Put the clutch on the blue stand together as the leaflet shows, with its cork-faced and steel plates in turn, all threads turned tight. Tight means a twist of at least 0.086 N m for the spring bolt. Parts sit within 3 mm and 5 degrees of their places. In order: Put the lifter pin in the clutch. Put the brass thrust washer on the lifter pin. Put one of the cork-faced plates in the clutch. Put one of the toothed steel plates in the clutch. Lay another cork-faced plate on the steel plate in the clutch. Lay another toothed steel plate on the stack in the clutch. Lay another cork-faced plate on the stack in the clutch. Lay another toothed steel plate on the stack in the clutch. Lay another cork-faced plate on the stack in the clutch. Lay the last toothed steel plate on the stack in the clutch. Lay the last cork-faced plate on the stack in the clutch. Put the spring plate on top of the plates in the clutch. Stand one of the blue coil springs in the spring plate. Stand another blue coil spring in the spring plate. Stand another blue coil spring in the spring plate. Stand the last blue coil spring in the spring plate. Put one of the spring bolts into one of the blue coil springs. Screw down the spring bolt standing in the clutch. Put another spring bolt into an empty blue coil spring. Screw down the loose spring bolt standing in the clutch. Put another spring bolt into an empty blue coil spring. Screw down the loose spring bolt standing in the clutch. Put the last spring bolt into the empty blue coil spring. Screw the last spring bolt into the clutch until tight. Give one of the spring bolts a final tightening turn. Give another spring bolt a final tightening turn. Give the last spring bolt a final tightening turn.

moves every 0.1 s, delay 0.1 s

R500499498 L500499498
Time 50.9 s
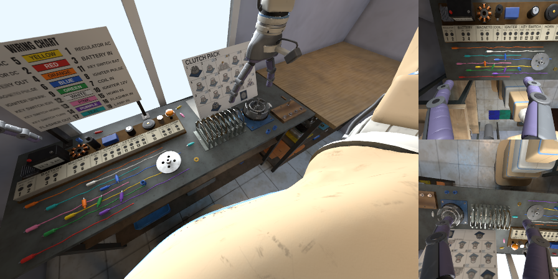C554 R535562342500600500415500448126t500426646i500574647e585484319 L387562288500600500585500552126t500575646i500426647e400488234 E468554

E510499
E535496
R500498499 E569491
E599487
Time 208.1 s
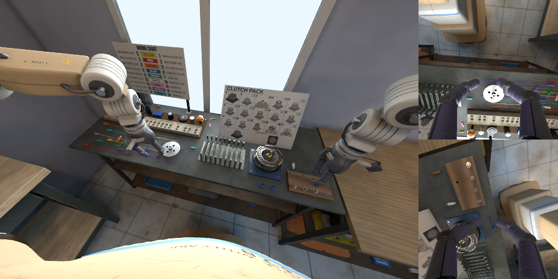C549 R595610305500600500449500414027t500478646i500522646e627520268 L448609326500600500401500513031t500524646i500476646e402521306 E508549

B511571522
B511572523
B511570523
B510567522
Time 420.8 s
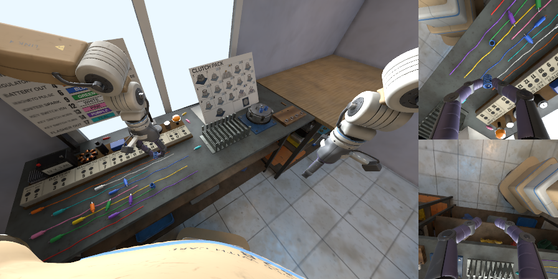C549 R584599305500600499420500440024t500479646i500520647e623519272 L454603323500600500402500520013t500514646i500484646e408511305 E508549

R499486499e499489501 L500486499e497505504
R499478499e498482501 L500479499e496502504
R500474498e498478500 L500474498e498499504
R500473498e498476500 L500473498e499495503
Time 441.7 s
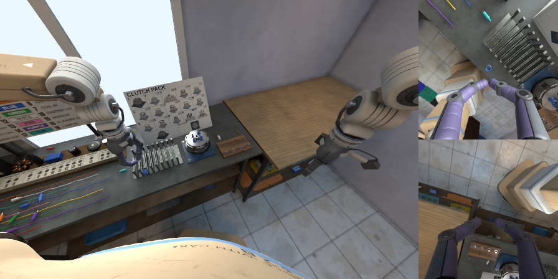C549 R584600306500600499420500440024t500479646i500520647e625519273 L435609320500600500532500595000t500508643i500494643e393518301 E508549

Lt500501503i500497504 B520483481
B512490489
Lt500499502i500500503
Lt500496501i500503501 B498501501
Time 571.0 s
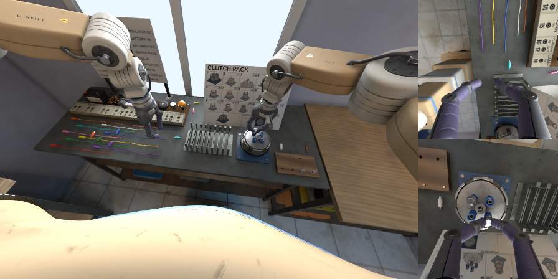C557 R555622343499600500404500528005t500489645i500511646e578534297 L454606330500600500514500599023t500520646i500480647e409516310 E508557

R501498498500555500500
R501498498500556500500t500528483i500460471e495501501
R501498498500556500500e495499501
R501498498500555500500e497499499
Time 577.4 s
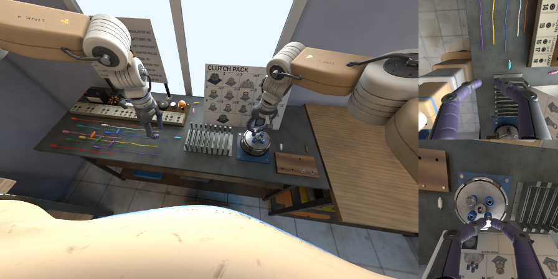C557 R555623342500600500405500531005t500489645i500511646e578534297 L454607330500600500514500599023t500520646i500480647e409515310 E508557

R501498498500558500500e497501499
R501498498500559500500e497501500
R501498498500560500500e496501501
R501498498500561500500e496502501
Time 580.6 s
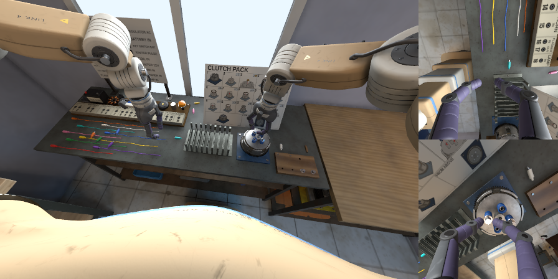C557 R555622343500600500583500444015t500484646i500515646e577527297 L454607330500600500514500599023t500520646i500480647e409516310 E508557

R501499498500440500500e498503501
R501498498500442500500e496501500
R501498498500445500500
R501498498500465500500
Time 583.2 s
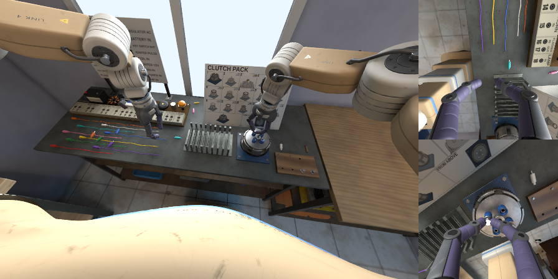C557 R555623343500600500559500419005t500489645i500511646e577534298 L454606330500600500514500599023t500520646i500480647e409515310 E508557

R501499499500558501500e498502500
R501499499501558501500e499501501
R501499499501559500500e499502500
R501499499500559500500e496501501
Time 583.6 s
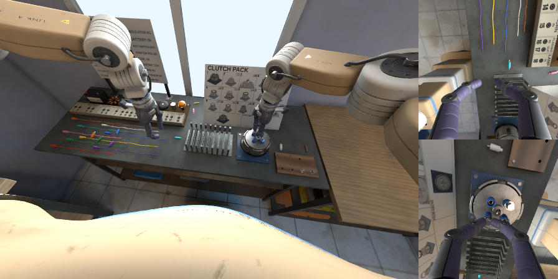C557 R555624343500600500476500403005t500489645i500511646e578535298 L454607330500600500514500599023t500520646i500480647e409516310 E508557

R501499499500558500500
R501499499501558500500e498501501
R501499499501558500500e499498501
R501499499500560500500e497499500
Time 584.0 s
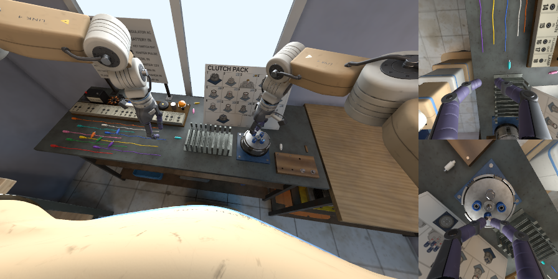C557 R555624343499600500410499456005t500489645i500511647e578535297 L454607330500600500514500599023t500520646i500480647e409516310 E508557

R501499499500559500500
R501499499500559499500e494502501
R501499499500560499500e494499499
R501499499500558500500
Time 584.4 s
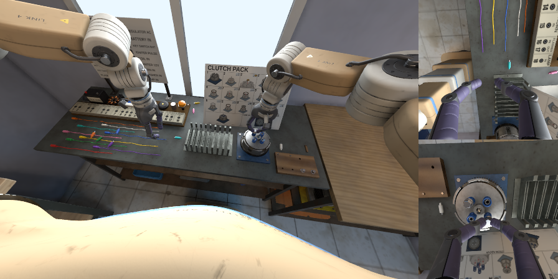C557 R554623343500600500409500541005t500489646i500510646e578534298 L454606330500600500514500599023t500520646i500480647e409516310 E508557

R501499499500559500500e496501500
R501499499500560500500e496498500
R501499498500560499500e495499501
R501499498500554500500t500523488i500466479
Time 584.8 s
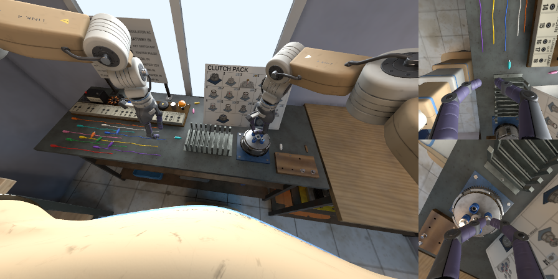C557 R554623343499600500472500596005t500489646i500510646e578534298 L454607330500600500514500599023t500520646i500480647e409516310 E508557

R501498498500535500500t500508497i500487495
R501498498500509500500t500499500i500501500
R501497498500478500500t500497500i500503500
R501496498500454500500t500497500i500504500
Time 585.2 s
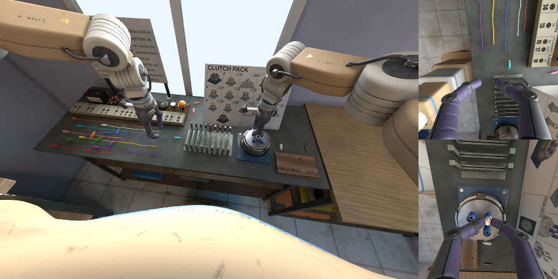C557 R554623343500600500508500600009t500486646i500512647e578535297 L454607330500600500514500599023t500520646i500480647e409515310 E508557

R501496498500443500500t500498499e495488500
R501497497500441500500e495486500
R501498497500441500500
R501498498501442500500i500501500
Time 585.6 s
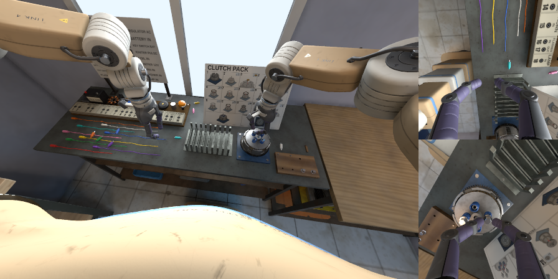C557 R555622343500600500432500574014t500484645i500515647e577529297 L454606330500600500514500599023t500520646i500480647e409515310 E508557

R501499498501441500500
R501499498500442500500t500500501i500501500e496501500
R501498498500442500500e498504501
R501499498500441500500e497505500
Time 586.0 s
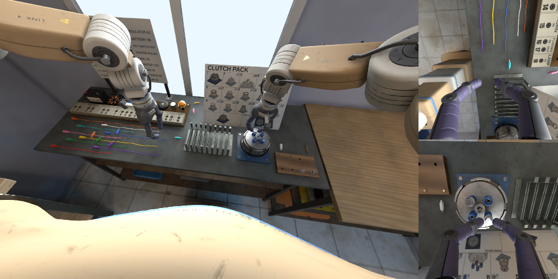C557 R555622343500600500400500506015t500484646i500515647e577527297 L454606330500600500514500599023t500520646i500480647e409515310 E508557

R500499498500442500500
R500499497500442500500e496502500
R501498498501441500500e499503500
R502499498501441500500e499503500
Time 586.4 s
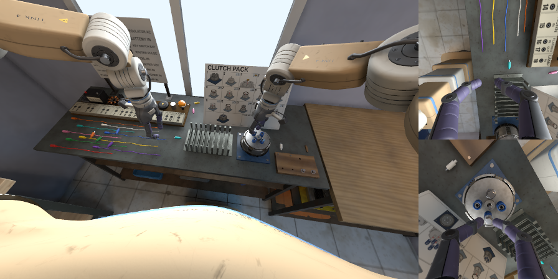C557 R554622343500600500439500421015t500484646i500516647e577527297 L454606330500600500514500599023t500520646i500480647e409515310 E508557

R501499498500440500500e496503501
R500499498500442500500e496503501
R500499498500440500500e496503501
R501497499501441500500e498502500
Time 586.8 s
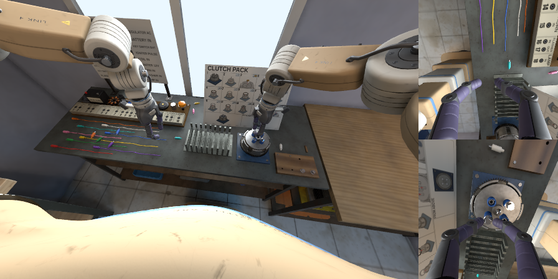C557 R554622343500600500521500402015t500484646i500516647e577527297 L454607330500600500514500599023t500520646i500480647e409515310 E508557

R501498498501440500500
R501499497500442500500e497501501
R501499498500442500500e497505501
R501499498500441500500e497504501
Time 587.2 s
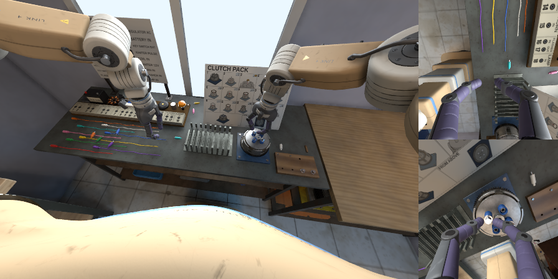C557 R554622343500600500589500454015t500484646i500516647e577527297 L454607330500600500514500599023t500520646i500480647e409516310 E508557

R501499498501441500500e499502500
R501498498501444500500
R501499498500465500500
R501498498500487500500
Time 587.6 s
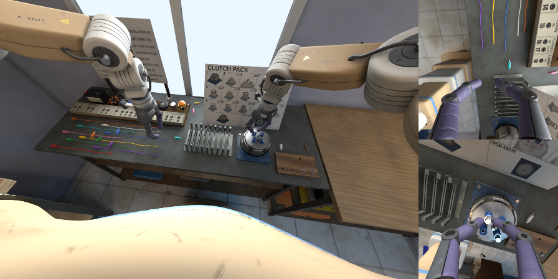C557 R555622343500600500595500533015t500484646i500516647e576526297 L454607330500600500514500599023t500520646i500480647e409515310 E508557

hold
hold
R501501498500499500500
R501503498500497500500t500506500i500494500
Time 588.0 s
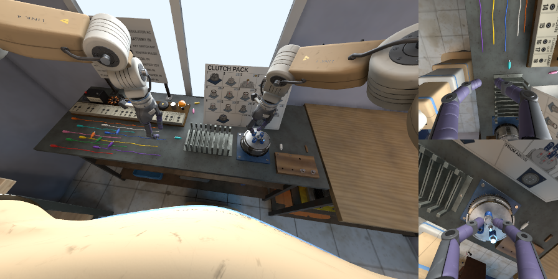C557 R555622343500600500593500537015t500484646i500516647e576526297 L454607330500600500514500599023t500520646i500480647e409515310 E508557

hold
Rt500506500i500494500
Rt500506497i500492496
Rt500518491i500475486
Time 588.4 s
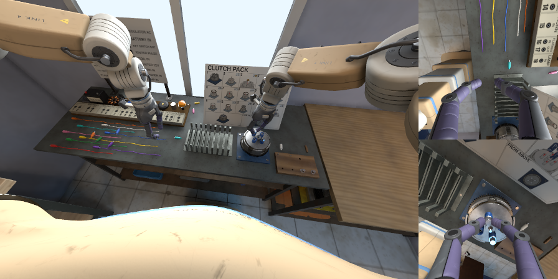C557 R555623343500600500592500540008t500488647i500512647e576526297 L454607330500600500514500599023t500520646i500480647e409515310 E508557

Rt500528483i500461474
R501499498500504501500t500531480i500458470
R501499498500524501500
R501499498500547500500t500530481
R501499498500557500500
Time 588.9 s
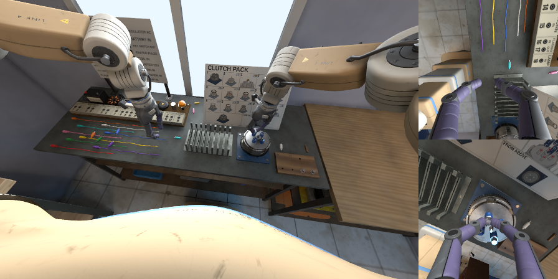C557 R555623343500600500599500517005t500489646i500511646e577528297 L454607330500600500514500599023t500520646i500480647e409515310 E508557

R501499498500559501500
R501499498500559501500
R501499498500560501500
R501499498500558500500
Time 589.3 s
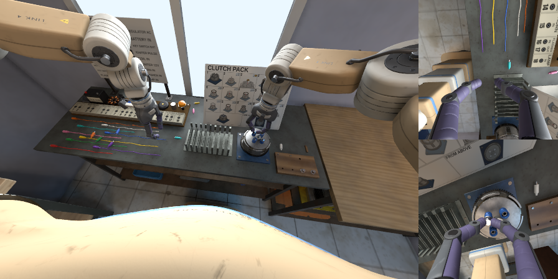C557 R555623343500600500576500435005t500489646i500511646e578533297 L454607330500600500514500599023t500520646i500480647e409515310 E508557

R501499498500559500500e496506500
R501499498500560501500e498501501
R501498498500559501500
R501499498500558500500e496501500
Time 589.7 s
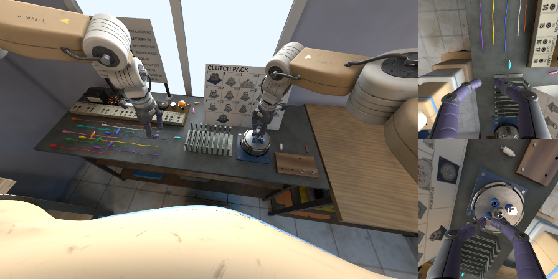C557 R555623343500600500498500400005t500489646i500511646e578535297 L454607330500600500514500599023t500520646i500480647e409516310 E508557

R501499498500559500500e497498501
R501498498500560500500
R501499498500559500500e497501501
R501499498500558499500
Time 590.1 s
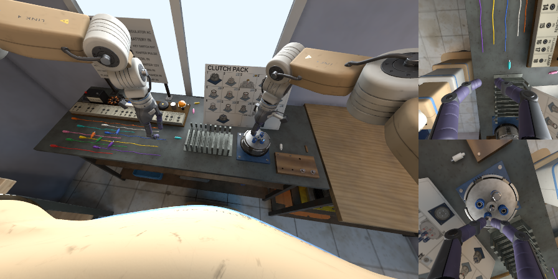C557 R555623342499600499422499437005t500489646i500511646e578535297 L454607330500600500514500599023t500520646i500480647e409516310 E508557

R501498498500560499500e496501499
R501499498500560500500e498500500
R501499498500560500500e498500499
R501499498500560499500e496501499
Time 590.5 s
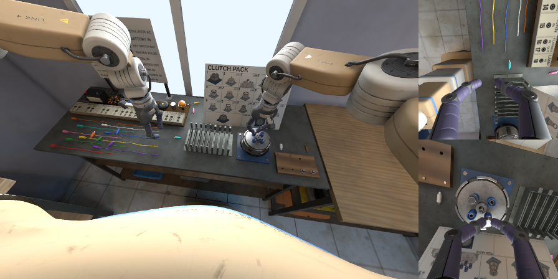C557 R555623343499600500402499519005t500489645i500511646e578534297 L454607330500600500514500599023t500520646i500480647e409515310 E508557

R501498498500560499500e496501499
R501498498500558500500e497501501
R501499498500559500500e496501501
R501499498500559500500
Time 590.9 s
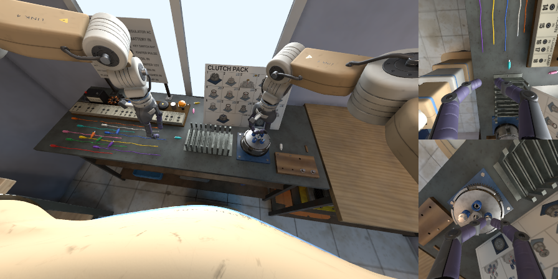C557 R555624343499600500452500588005t500489646i500511646e578535297 L454607330500600500514500599023t500520646i500480647e409516310 E508557

R501498498500556500500t500523487i500467480e496505501
R501498498499534500500t500508497i500488495
R501498498499514500500t500499500i500501500
R501498498500502500500t500497500i500503500
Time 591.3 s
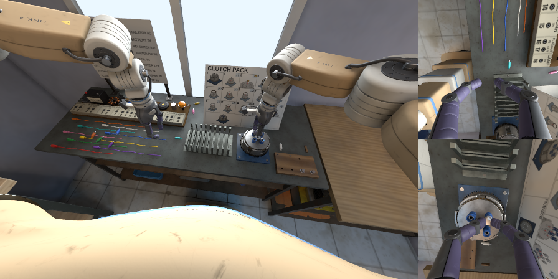C557 R555624343500600500514500599006t500488646i500511646e578537297 L454607330500600500514500599023t500520646i500480647e409516310 E508557

Rt500497499i500504500
hold
hold
hold
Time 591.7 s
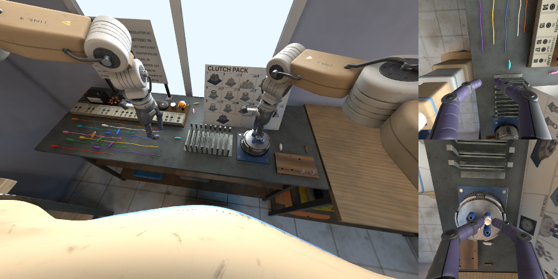C557 R555624343500600500514500599014t500484645i500515646e578536297 L454607330500600500514500599023t500520646i500480647e409516310 E508557

R501498497500496500500
R501497497500477500500t500499501e497491502
R501496498500456500500
R501496497500446500500
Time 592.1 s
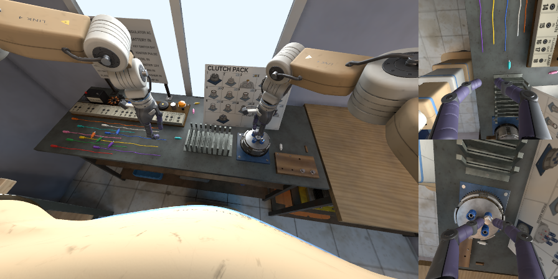C557 R555623343500600500482500598015t500484646i500515646e578532297 L454607330500600500514500599023t500520646i500480647e409516310 E508557

R500497498501443500500i500501500
R501499498501444500500
R501499498500444500500
R501498497500444500500
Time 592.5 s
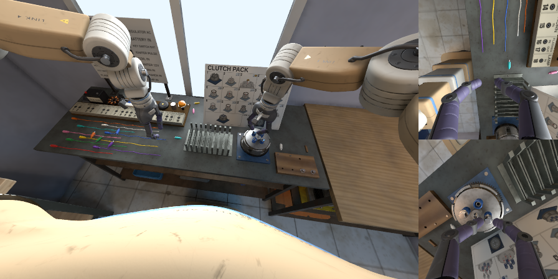C557 R555622343500600500415500552016t500483646i500516646e577528297 L454607330500600500514500599023t500520646i500480647e409515310 E508557

R500498497500443500500e496499500
R500499498500444500500
R501499498500444500500e497504501
R501498498501444500500
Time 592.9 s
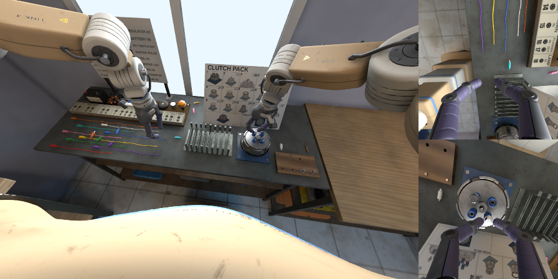C557 R554622342500600500404500472016t500483646i500516646e577527297 L454606330500600500514500599023t500520646i500480647e409515310 E508557

R502499498500443500500e497504501
R501499498500444500500e497506501
R501499498500444500500e497505501
R501499498501444500500
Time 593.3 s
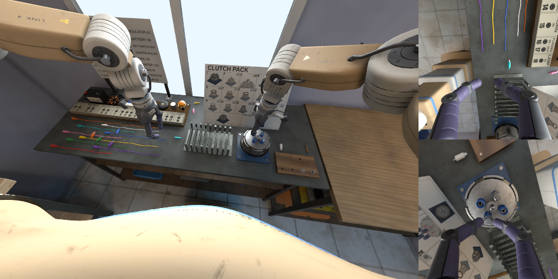C557 R555622342500600500457500410016t500483646i500516646e577528297 L454607330500600500514500599023t500520646i500480647e409515310 E508557

R500498498501443500500e497500500
R501498498500444500500e496506500
R501499498500444500500
R500499498501443500500e498502500
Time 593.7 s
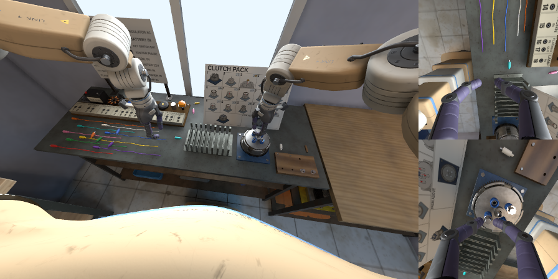C557 R555622342500600499538500408016t500483646i500516646e577527297 L454607330500600500514500599023t500520646i500480647e409515310 E508557

R501498498501447500500
R502499497500467500500
R501499498
hold
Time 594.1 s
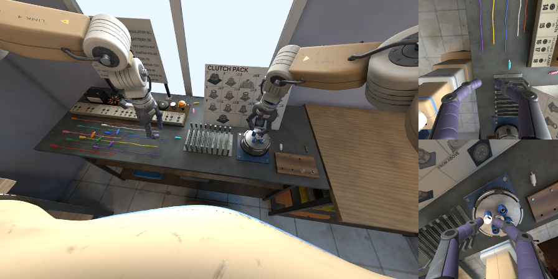C557 R555622342500600500579500438016t500483646i500516646e577526297 L454607330500600500514500599023t500520646i500480647e409516310 E508557

hold
R501500498500499500500
R500502499500497500500t500505500i500495500
hold
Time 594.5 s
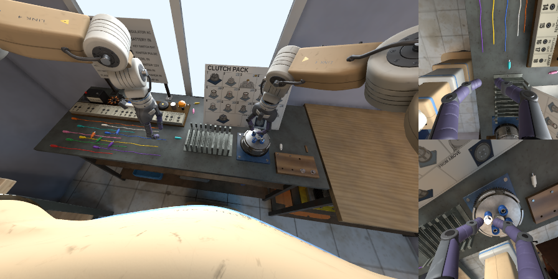C557 R555623343500600500580500440015t500484646i500516646e576527297 L454607330500600500514500599023t500520646i500480647e409516310 E508557

Rt500505500
Rt500503500i500500499
Rt500511495i500483493
Rt500522487i500467481
R501499498500504500500t500530481i500457470
R501499498500524500500i500459471
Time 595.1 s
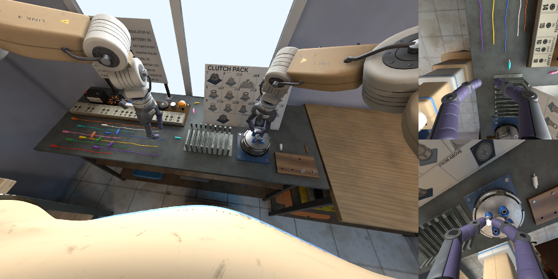C557 R554624343500600500580500440006t500490645i500512646e576527297 L454607330500600500514500599023t500520646i500480647e409516310 E508557

R501498498500545500500
R501498498501554500500
R501498498501557500500
R500498498500557501500
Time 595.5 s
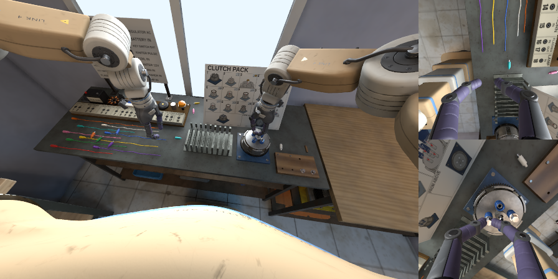C557 R555624343500600500537500407005t500490645i500512646e577530297 L454607330500600500514500599023t500520646i500480647e409516310 E508557

R500498498500557501500
R500498498500558500500
R500498498500558500500e496504501
R500498498500556500500e497499499
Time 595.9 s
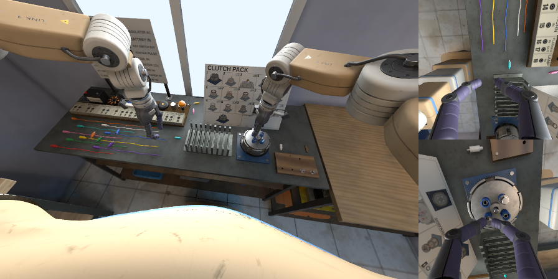C557 R555624343500600500445500416005t500490645i500512646e577535297 L454607330500600500514500599023t500520646i500480647e409516310 E508557

R500498498500557500500
R499498498500557500500e496501499
R499498499500558500500e495499499
R499498499500558500500e495499500
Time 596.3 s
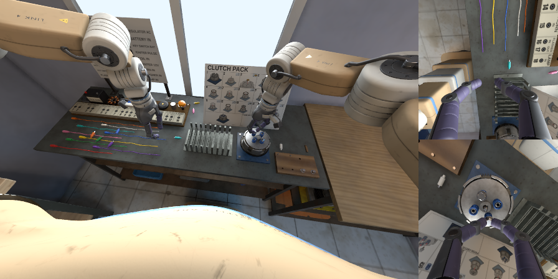C557 R555623343500600499401500486005t500490645i500512646e577535297 L454606330500600500514500599023t500520646i500480647e409515310 E508557

R500498499501557500500
R500498499501557499500e497501500
R500498499500557500500e495499501
R500498500500557500500e494500500
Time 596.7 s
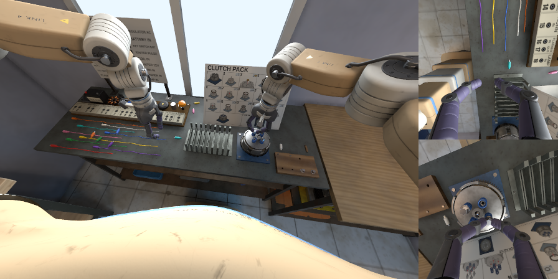C557 R555624343500600500424500565005t500490645i500512646e578535298 L454607330500600500514500599023t500520646i500480647e409515310 E508557

R500498500500557500500e494501500
R500498499500556500500e496501500
R501498499500553500500
R501498499500534500500
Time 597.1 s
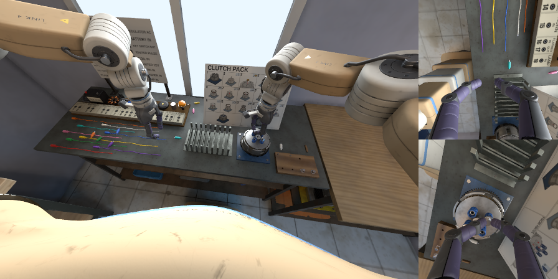C557 R554623343500600500497500600005t500490645i500511646e578535298 L454606330500600500514500599023t500520646i500480647e409515310 E508557

R501498499500513500500
hold
hold
Rt500515492i500477488
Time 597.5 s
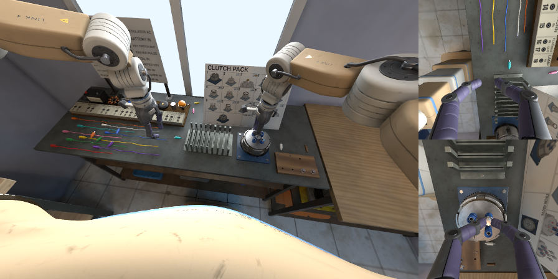C557 R554623343500600500518500598005t500489645i500511646e577536298 L454606330500600500514500599023t500520646i500480647e409515310 E508557

Rt500499500i500499500
R501497499t500498500i500502500
Rt500498500i500504500
Ri500503500
Ri500501500
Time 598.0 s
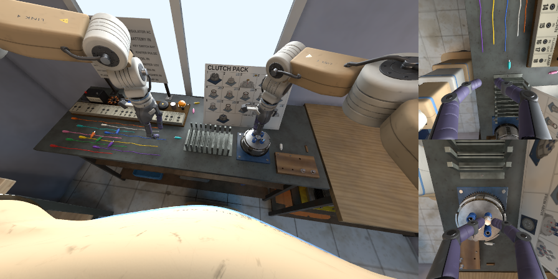C557 R554623343500600500518500598012t500485646i500514646e577536297 L454606330500600500514500599023t500520646i500480647e409515310 E508557

R501493497
R502483497t500501499e502487500
R508481493500492500500t500498499i500502500e511482500
R515490487500476500500t500496500i500503500e521485498
